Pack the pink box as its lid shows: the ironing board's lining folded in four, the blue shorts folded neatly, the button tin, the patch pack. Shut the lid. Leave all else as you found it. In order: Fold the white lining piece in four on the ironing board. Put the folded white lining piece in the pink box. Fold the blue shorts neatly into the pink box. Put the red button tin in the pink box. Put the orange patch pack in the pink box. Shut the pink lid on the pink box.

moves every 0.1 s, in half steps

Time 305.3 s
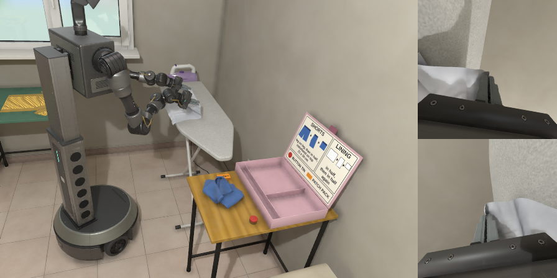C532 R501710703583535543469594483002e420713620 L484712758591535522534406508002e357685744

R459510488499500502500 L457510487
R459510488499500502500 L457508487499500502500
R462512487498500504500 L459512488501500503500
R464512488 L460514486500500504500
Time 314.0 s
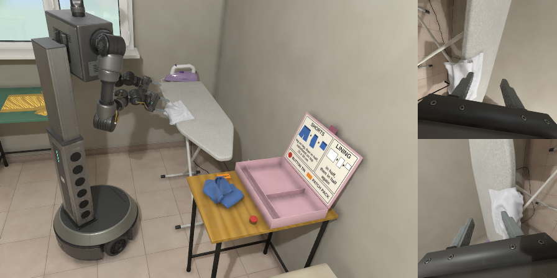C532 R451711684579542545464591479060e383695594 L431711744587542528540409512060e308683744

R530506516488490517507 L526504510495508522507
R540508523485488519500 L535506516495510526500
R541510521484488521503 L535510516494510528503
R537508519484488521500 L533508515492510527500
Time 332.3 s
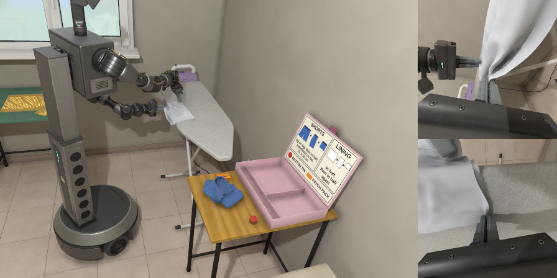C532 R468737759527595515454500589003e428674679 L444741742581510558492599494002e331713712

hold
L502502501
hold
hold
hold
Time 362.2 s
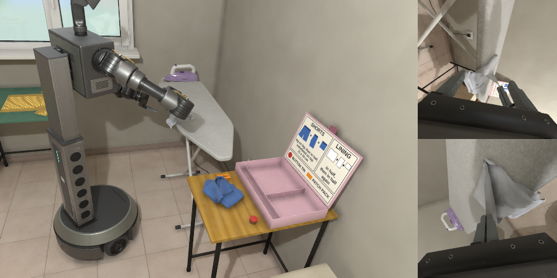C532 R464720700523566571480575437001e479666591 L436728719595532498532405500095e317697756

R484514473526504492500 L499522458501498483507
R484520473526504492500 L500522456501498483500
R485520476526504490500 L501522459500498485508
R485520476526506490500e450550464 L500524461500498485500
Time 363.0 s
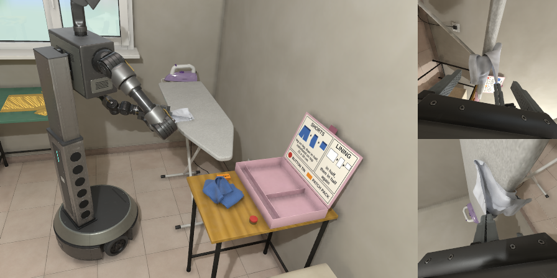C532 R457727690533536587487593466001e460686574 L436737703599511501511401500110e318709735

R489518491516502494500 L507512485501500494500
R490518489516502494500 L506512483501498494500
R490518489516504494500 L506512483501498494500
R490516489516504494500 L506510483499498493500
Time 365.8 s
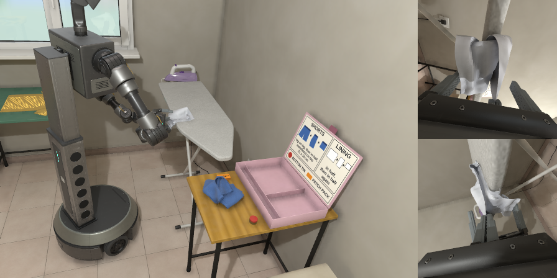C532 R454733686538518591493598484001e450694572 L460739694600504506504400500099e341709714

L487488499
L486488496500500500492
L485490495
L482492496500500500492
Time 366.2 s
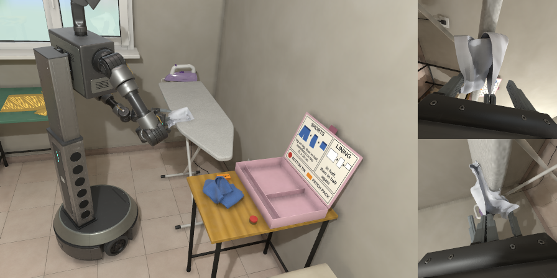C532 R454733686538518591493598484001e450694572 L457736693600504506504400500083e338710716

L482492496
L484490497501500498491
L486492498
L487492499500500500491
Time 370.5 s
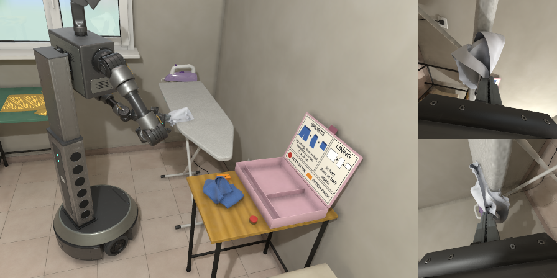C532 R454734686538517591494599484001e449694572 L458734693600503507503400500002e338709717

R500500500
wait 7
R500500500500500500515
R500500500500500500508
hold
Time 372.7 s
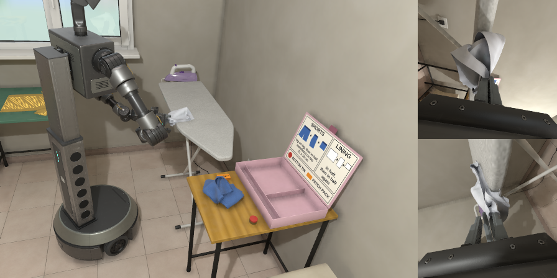C532 R454733686538517591494599484024e449694572 L458734693600503507503400500002e338710717

R498500495502502501505
R494500484503504499500
R491500476503506499505
R488500473503506499500
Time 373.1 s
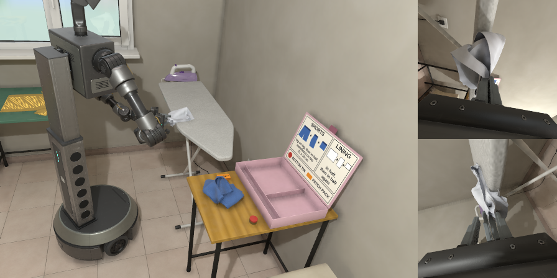C532 R453734683540516590494599485034e447695570 L458734693600503506503400500002e338710717

R490500474503506499505
R490502474503506497500
R488504477503510497512 L499494502496500500500
R487508485503514497500 L498486505489496500500
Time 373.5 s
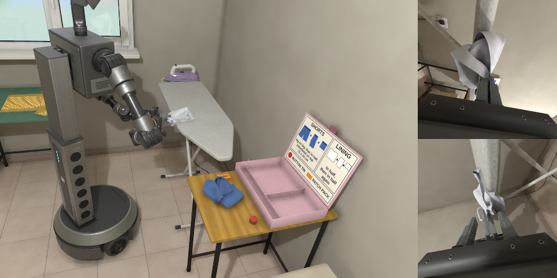C532 R451734678545513588494599488051e443696567 L458734693600503506503400501002e337710717

R487508490505518498513 L496480509486494498500
R486510492506520496500 L495478511486494498500
R484510491506520496513e450534519 L498478510485494500500
R487510490506520496500e446532517 L498478510483492499500
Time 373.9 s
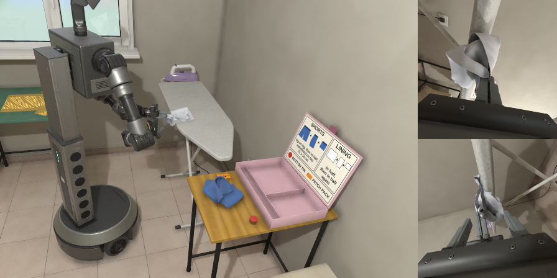C532 R448736676557509582495600492076e433703570 L457729695599504510502401512002e336710717

R491508491503516497500e452524509 L499484508487494499500
R495504496 L498490504
L499498502498498499500
L500500500
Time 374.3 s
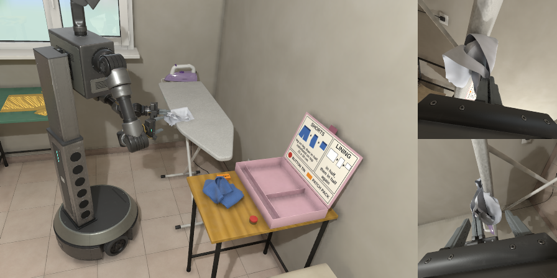C532 R446737674562507578496600494077e427706571 L457727696599504513501402517002e335710717

hold
hold
hold
R499502502500504500500 L499490508488498497500
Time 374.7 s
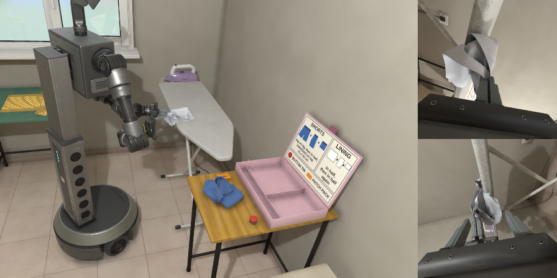C532 R447737675562507578496600494077e427706571 L457727696599504513501402518002e335710716

R502504505503508499500 L497480516476494496500
R501504507503510499500 L497476521469490495500
R501502507501510498500e469514510 L495476520468490494500
R501502507500510500500 L496476518468492494500
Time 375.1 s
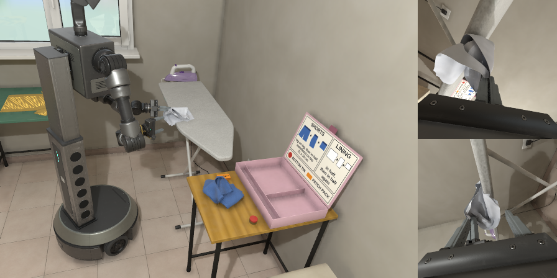C532 R447738676568505573497600496077e422709574 L456722700598503519495409540002e333711715

R499504506500508500500e465514508 L496478518470492493500
R502504505501508498500e468512507 L496482518470492493500
R503504503501506498500e473510507 L496486518468492492500
R504504506500506500500e475508506 L497490516469494490500
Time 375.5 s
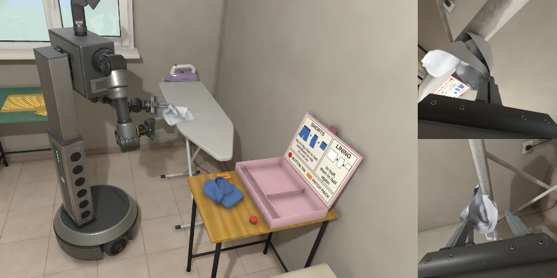C532 R447739677572505570497600496077e416712576 L455719704597503524488420559002e331712714

R504504506500506500500e477508507 L498492514469494490500
R502502505503506499500e482506511 L497490516468494492500
R503502503503506499500e486506511 L496490518467494491500
R505504504500506500500 L496490518467494490500
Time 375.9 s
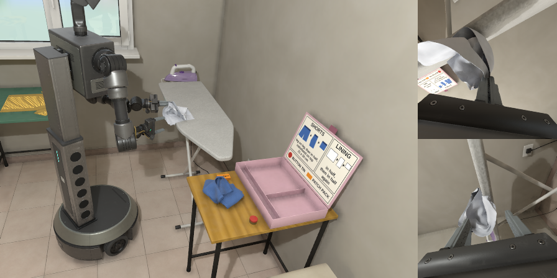C532 R448739678575503566498600498077e412713578 L455717708596503527481437576002e330713712

R502504505500506500500 L497492516469494490500e495502496
R502504505500506500500 L498490514468494492500
R502504505500504500500e481506509 L497490516471494491500
R503502503e483504503 L496494509481498494500
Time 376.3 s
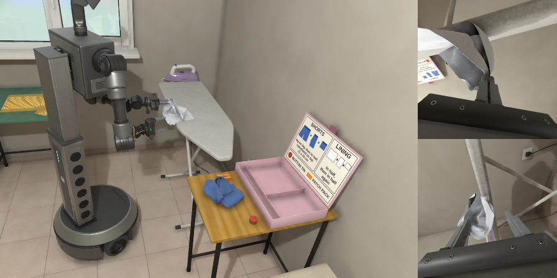C532 R449740679577504564497600498077e409714581 L454715711595503530474456586002e329714710

R500500500500502500500e493500501
Re499500502 L500500500
hold
hold
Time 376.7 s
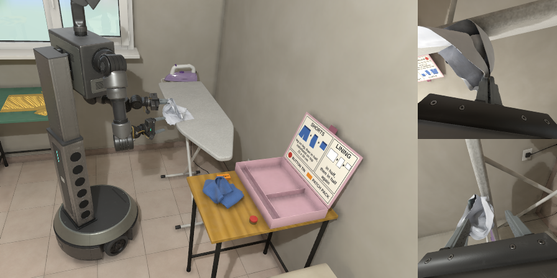C532 R449740679577503563497600498077e408715581 L454715711595503530474458587002e329714710

hold
hold
R508504510500504500500
R519508522499508502500
R523510528497510503500
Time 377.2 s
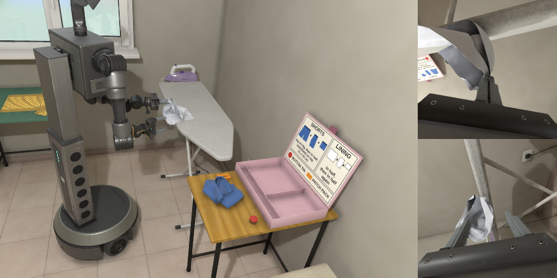C532 R451741681579504561497600498077e407715584 L454715711595503530474457587002e329714710

R522510525496512505500
R522508525496512505500
R522508525498510505497
R528506521498506504500
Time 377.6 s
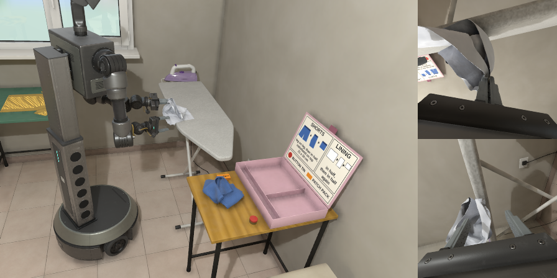C532 R456743687584508554494600495077e405717593 L454715711595503530474458587002e329714710

R536504518
R541504516
R538502517
R536502517
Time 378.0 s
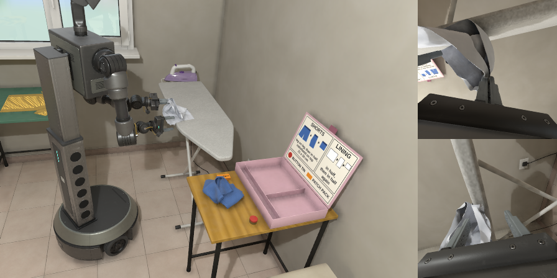C532 R464744691584509553493600495074e409717597 L454715711595503530474458587002e329714710

R535502516
R522506510500500500497
R509506504
R500506500
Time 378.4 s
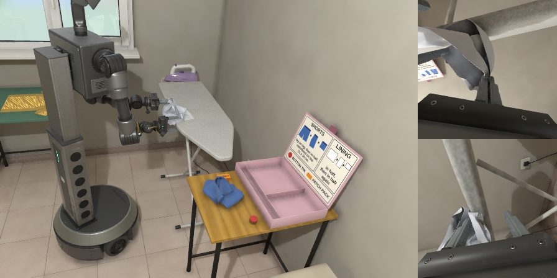C532 R469745693584508553493600495071e411717599 L454715711595503530474458587002e329714710

R498506499
R498508499
R500508500
R496504498
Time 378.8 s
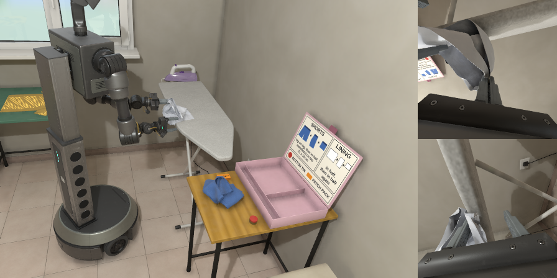C532 R468746693584508553493600495071e411717600 L454715711595503530474458587002e329714710

R491500496500500500497
R487500494
R487500494
R487500494
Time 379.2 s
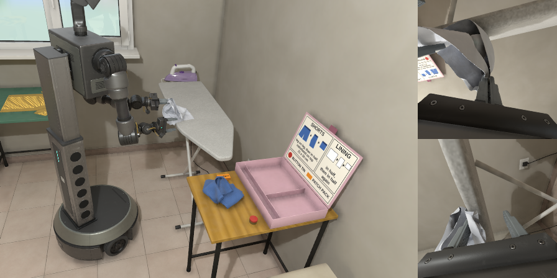C532 R466746692584508553493600495068e410717599 L454715711595503530474458587002e329714710

R489500495
R489500495
R487500494500500500504
R491496496
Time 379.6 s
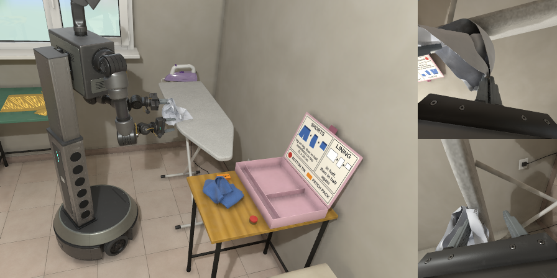C532 R464746691584508553493600495069e408717598 L454715711595503530474458587002e329714710

R496492500500500500506
R499490502
R500490500
hold
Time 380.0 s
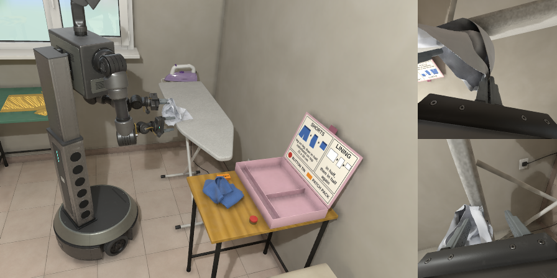C532 R463745691584509553493600495075e408717597 L454715711595503530474458587002e329714710

hold
hold
hold
R489496495
R480490491
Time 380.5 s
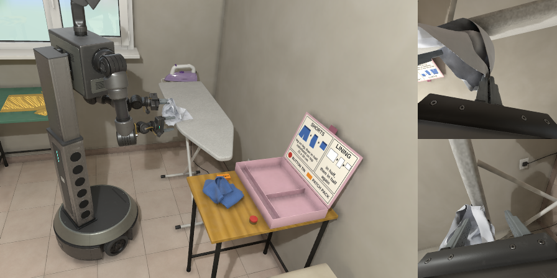C532 R463744690584509553493600495075e408717596 L454715711595503530474458587002e329714710

R475490488e494500489
R475490488
R476490489
R478490490500500500494
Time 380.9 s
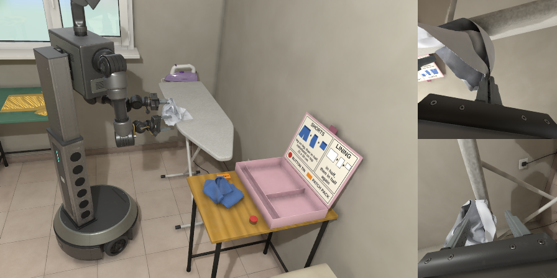C532 R457742688584509553493600495075e406717594 L454715711595503530474458587002e329714710

R485490493
R495490498501500498490
R500490500
R500490500500500500494
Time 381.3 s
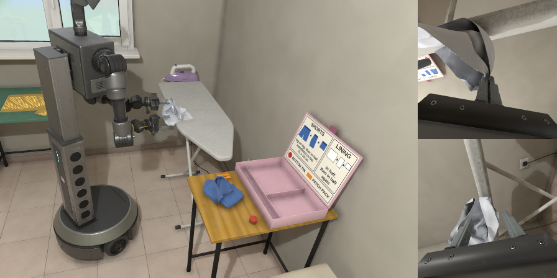C532 R455740687584508554493600496064e405717593 L454715711595503530474458587002e329714710

R500490500
R500490500
R507492503
R513498506
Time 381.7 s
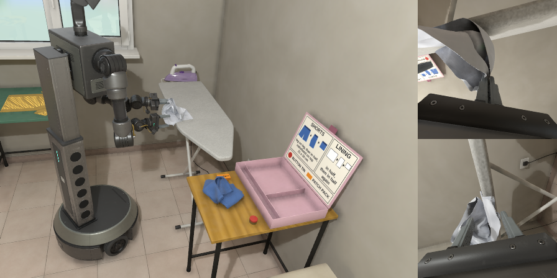C532 R456738687584508554493600495058e406717592 L454715711595503530474458587002e329714710

R516500507
R516502507
R516500507
R515500507
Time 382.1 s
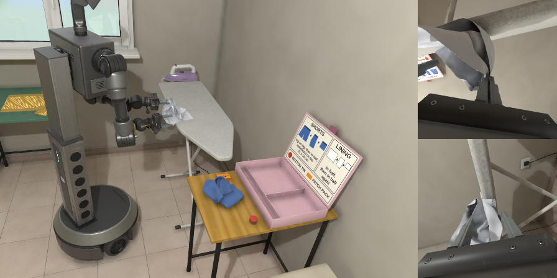C532 R459738689584508554493600495058e408717594 L454715711595503530474458587002e329714710

R516500507
R515500507500500500497
R505498502500500500497
R496496498500500500496
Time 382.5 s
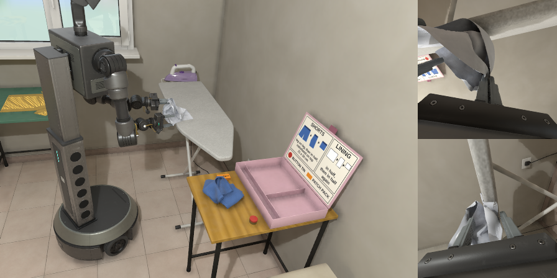C532 R462738690584508553493600495055e409717595 L454715711595503530474458587002e329714710

R493496497
R493496497500500500494
R491494496
R491494496500500500493
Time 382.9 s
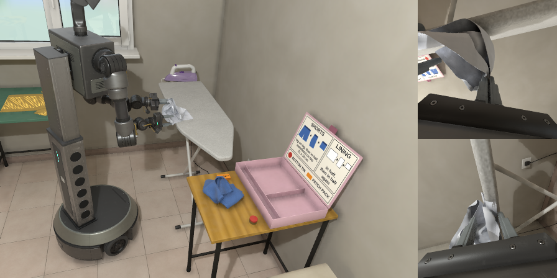C532 R461737689584508553493600495046e408717594 L454715711595503530474458587002e329714710

R491494496
R491494496500500500494
R492496499
R494496499500500500494
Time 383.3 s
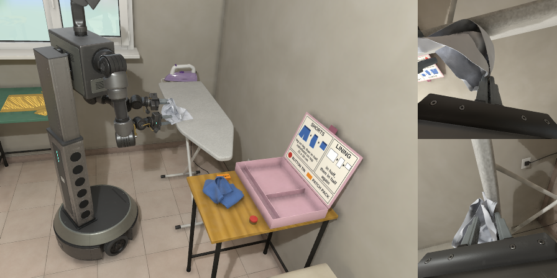C532 R459736688584509553493600495033e407717593 L454715711595503530474458587002e329714710

R495496498
R495496498
hold
hold
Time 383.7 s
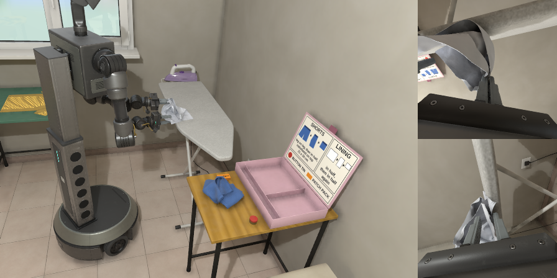C532 R458735688584509553493600495027e407717593 L454715711595503530474458587002e329714710

hold
R500504500500500500505
R500508500500500500509
R500512500
R500512500
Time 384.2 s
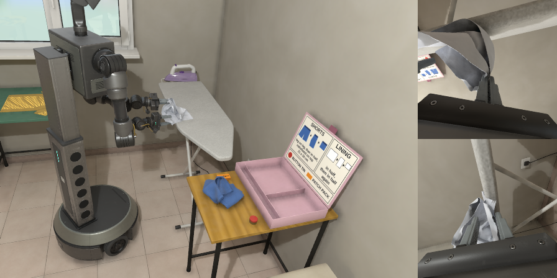C532 R458737688584508553493600495036e407717593 L454715711595503530474458587002e329714710

R504506502
R507502503
R511500505
R511500505500500500494
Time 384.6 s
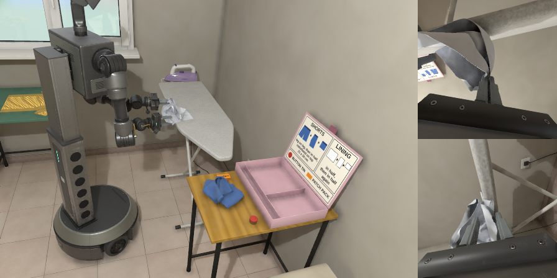C532 R459738689584509553493600495036e407717594 L454715711595503530474458587002e329714710

R507496503
R502494501500500500488
R500492500
R500492500
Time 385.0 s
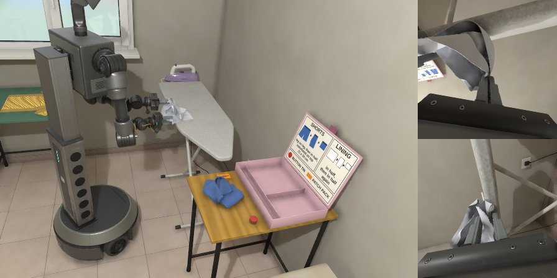C532 R460737689584509553493600495024e408717594 L454715711595503530474458587002e329714710

hold
hold
hold
R500500500500500500490
R498502499500500500490
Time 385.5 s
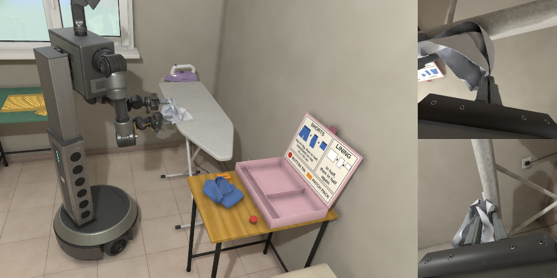C532 R460736689584509553493600495024e408717594 L454715711595503530474458587002e329714710

R498504499500500500490
hold
R500502500500500500495
hold
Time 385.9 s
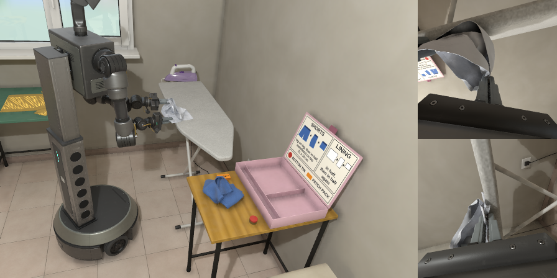C532 R460737689584509553493600495008e408717594 L454715711595503530474458587002e329714710

R500500500500500500497
hold
R500500500500500500503
R500500500500500500497
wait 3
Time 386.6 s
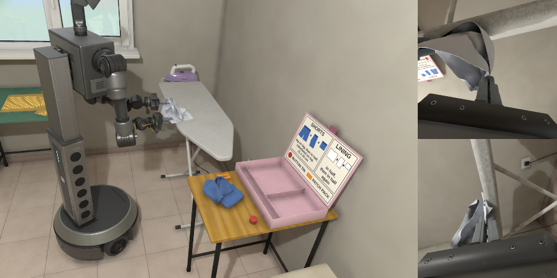C532 R460737689584509553493600495003e408717594 L454715711595503530474458587002e329714710

R500502500
hold
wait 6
R498498499
R496490498
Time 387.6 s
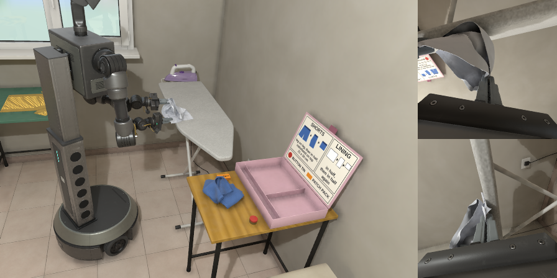C532 R460737689584509553493600495002e408717594 L454715711595503530474458587002e329714710

R496484498e507498499
R496480498
R496478498
R496480498
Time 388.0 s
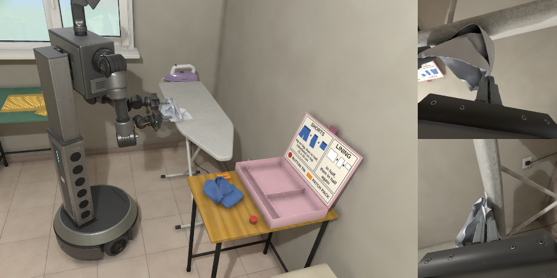C532 R459733689584509553493600495002e409717593 L454715711595503530474458587002e329714710

R496482498
R496488498
hold
hold
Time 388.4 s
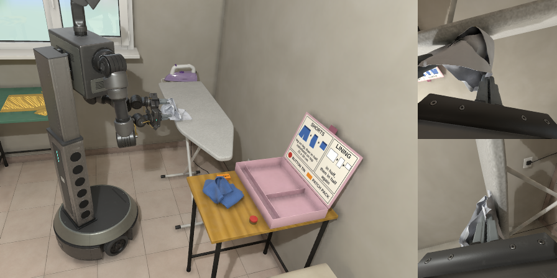C532 R459731688584509553493600495002e408717592 L454715711595503530474458587002e329714710

hold
hold
Le496504485
Le492506470
R500498500 L500500500498500499500e491506467
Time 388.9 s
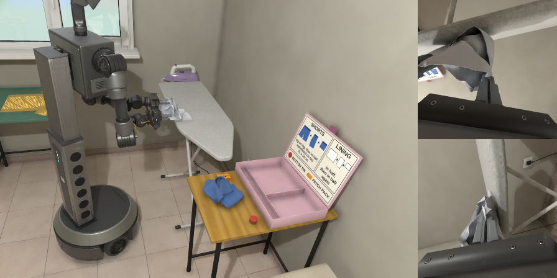C532 R459731689584509553493600495002e408717592 L454715711595503530474458587002e328715707

R503492499 L500496504488498497500e494504475
R504486500e495500498 L499494513475498493500
R504482502e489500495 L500492515469498490500
R504482502e488502497 L498490514467498490500
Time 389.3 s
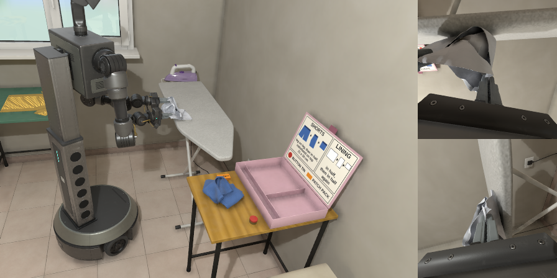C532 R459728689584509553493600495002e408717592 L454714713595504530471475592002e326715704

R504480500e495502498 L497490516467496490500
R503482499 L500490515469496490500
R504482500 L500490515469496490500
R506482501 L500492515467498491500
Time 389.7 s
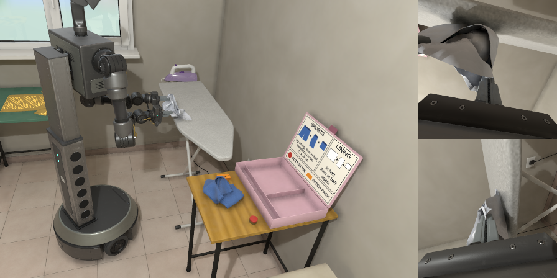C532 R460724689584509553493600495002e407717591 L454711717595505532468500595002e326715702

R504480500499500502500 L500494515467498491500
R504482502 L499492517469496490500
R504482500 L497490516469496490500
R504482500 L500490515467498490500
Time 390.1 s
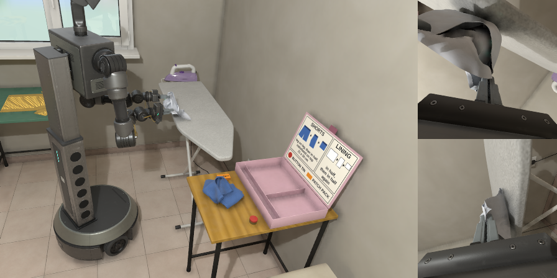C532 R461720689584510553492600495002e408717592 L454710720594506533467524591002e326716700

R504480500 L500492515467498490500
R505480502 L500492515467496490500e502498505
R508478501497500501500 L501488516469496490500
R514474504 L506482516471496491500
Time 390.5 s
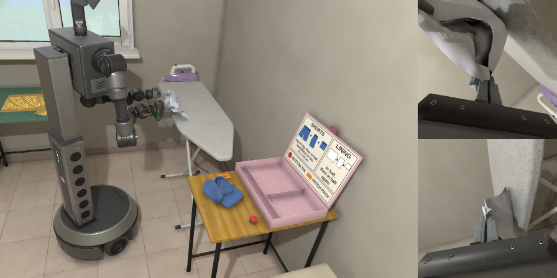C532 R463716689584511553491599494002e409716592 L454708723594507533467547582002e326715700

R515470505499500502500 L511478514471496491500
R517470506 L511480514470494493500e517496501
R515470505499500502500 L509482513468494492500e517496516
R515470505 L509480515468496492500e515494511
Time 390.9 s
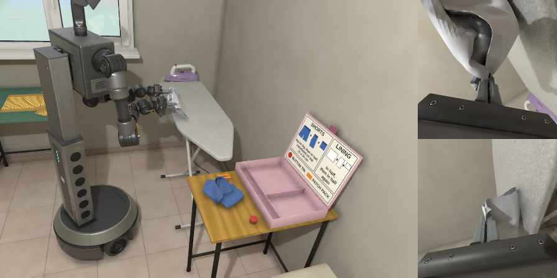C532 R466709690584512553490599493002e412717594 L456703726593510535468566568002e330714700

R515470507499500502500 L509480515471496491500e515494511
R515470505 L509480515471496491500e516494518
R515472505499500502500 L509480515471494491500e515494524
R515470505498500504500e500502520 L511478514471496491500e517492525
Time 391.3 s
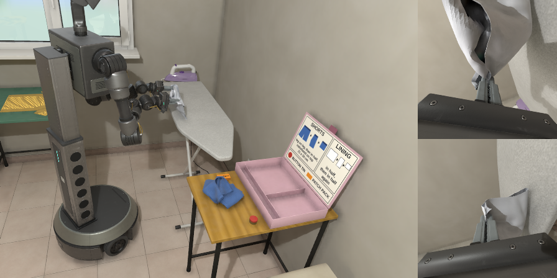C532 R470703691583514553489599492002e414716598 L459699729593512536470581550002e333713704

R515470507e486504522 L509480513470496493500e517492516
R515470507499500502500e490502522 L509482515470496493500e518492515
R517472506497500501500 L511482514468494492500e520490518
R520474505497500503500 L516482514469494495500e524486524
